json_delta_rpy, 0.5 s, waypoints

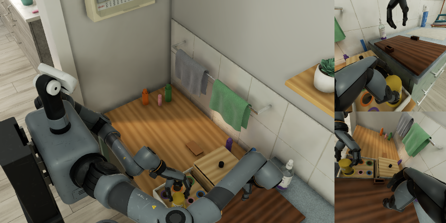R 533 -421 256, -19 -9 -98, 53 83 -17, 30, tips 17 23 124, 26 70 125, 6 70 125, -15 70 121. L 375 -243 136, -14 -48 -87, -95 30 -1, 44, tips 17 -11 123, 26 -71 125, 6 -71 125, -14 -43 56. Base. Camera -88 -843 1354, 40 59 -70, 83 -56 0

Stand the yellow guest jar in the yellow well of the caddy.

{"right": {"position": {"x": -0.1, "y": -0.1, "z": 0.0}, "thumb": {"thumb_x": -0.1, "thumb_y": 0.1, "thumb_z": 0.0}, "index": {"index_x": 0.4, "index_y": -0.1, "index_z": 0.0}, "middle": {"middle_x": 0.0, "middle_y": -0.1, "middle_z": 0.0}, "ring": {"ring_x": -0.2, "ring_y": -0.2, "ring_z": 0.0}}, "left": {"position": {"x": -1.3, "y": 1.9, "z": -11.5}, "rotation": {"roll": 0.0, "pitch": 0.1, "yaw": 0.2}, "grip": 0.30, "thumb": {"thumb_x": 2.0, "thumb_y": -19.0, "thumb_z": -2.6}, "index": {"index_x": -0.9, "index_y": 10.3, "index_z": -2.1}, "middle": {"middle_x": 0.0, "middle_y": 8.2, "middle_z": -2.3}, "ring": {"ring_x": 0.2, "ring_y": 0.4, "ring_z": 0.4}}, "base": {"forward": 0.0, "left": 0.0, "turn_left": 0.1}}
